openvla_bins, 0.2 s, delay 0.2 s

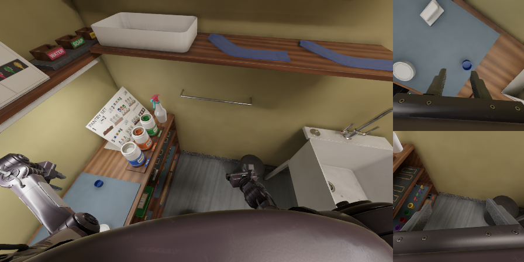R 201 194 687, -9 -24 97, 99 -10 7, 104. L -646 246 621, 0 61 79, -26 -77 59, 45. Base. Head -7 53. Camera 1650, 0 -61 -79

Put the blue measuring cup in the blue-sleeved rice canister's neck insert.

128 128 128 128 128 128 241 128 128 128 128 128 128 105 128 128 128 128 128
